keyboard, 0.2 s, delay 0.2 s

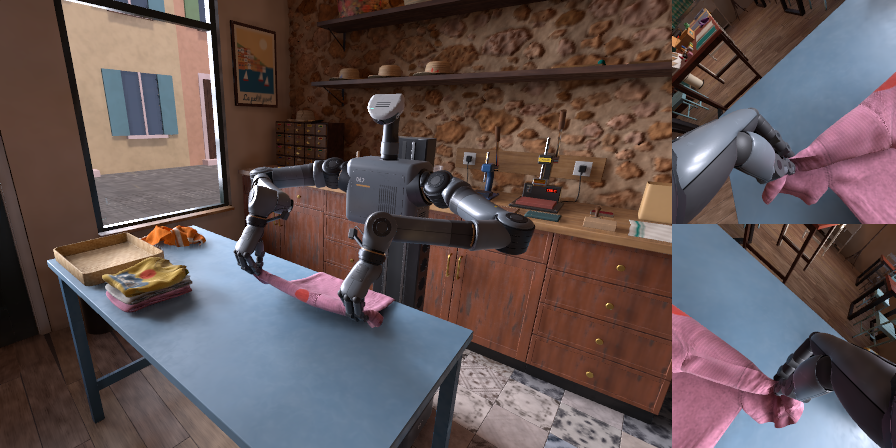R -234 458 979, 16 97 19, -55 25 -79, 0, tips 16 40 125, 24 53 126, 6 51 126, -13 48 121. L 61 460 749, 16 97 20, 65 -26 71, 0, tips 16 -35 125, 24 -51 125, 6 -51 125, -13 -48 121. Base. Camera 562, 1 30 95, 100 -2 0

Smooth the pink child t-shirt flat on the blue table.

B 8 0 0.0
